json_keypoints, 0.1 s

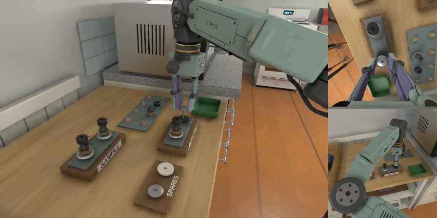R 700 0 92, 0 0 -100, 95 -32 0, 30. Camera 620 544 369, 22 -85 -48, -97 -26 1
{"arm": {"points": [700.2, 0.5, 212.2, 676.3, 8.1, 92.3, 723.7, -7.8, 92.2]}}

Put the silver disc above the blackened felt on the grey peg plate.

{"arm": {"points": [700.3, 0.4, 216.7, 678.2, 7.5, 96.8, 721.9, -7.0, 96.7]}}
